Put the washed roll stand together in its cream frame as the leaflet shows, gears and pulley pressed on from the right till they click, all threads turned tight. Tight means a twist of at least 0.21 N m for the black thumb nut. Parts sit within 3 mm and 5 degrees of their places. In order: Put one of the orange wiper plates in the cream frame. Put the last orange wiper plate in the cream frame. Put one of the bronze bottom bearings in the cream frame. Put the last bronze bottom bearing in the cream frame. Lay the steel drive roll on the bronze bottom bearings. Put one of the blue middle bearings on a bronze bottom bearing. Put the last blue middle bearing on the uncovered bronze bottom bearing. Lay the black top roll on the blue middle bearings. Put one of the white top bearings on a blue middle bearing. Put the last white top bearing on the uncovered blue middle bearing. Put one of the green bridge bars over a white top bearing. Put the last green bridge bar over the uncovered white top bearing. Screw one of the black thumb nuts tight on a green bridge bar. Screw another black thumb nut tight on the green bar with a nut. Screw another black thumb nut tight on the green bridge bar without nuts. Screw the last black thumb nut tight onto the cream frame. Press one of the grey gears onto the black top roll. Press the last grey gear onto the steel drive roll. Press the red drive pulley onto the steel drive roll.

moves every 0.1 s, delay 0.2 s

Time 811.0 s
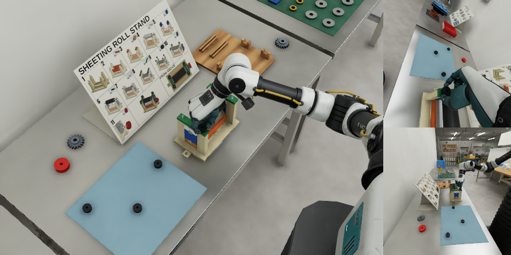C556 R506771436500600500405500467009t514531624i519565625m507545563r490541557l478541552e602731415

R500498500500531500500
R500498500501530500500
R500498500501530500500
R500498500501530500500
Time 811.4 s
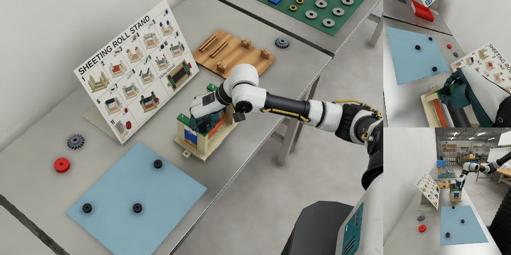C556 R506771436500600499400500509009t515531624i519565626m507545563r490542556l478542551e605737409

R500498500500530499500
R500498500500530499500
R500498500501530500500t504522491r500501500
R500498500501530500500
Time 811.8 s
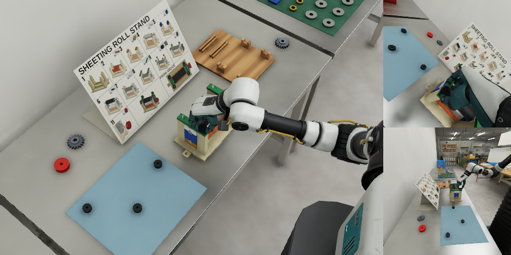C556 R505771436499600499413500548009t516531624i519565625m507545562r490542556l478542551e599745398

R501498500501530499500
R501498500500530499500
R500498500500530499500
R501498500501529499500
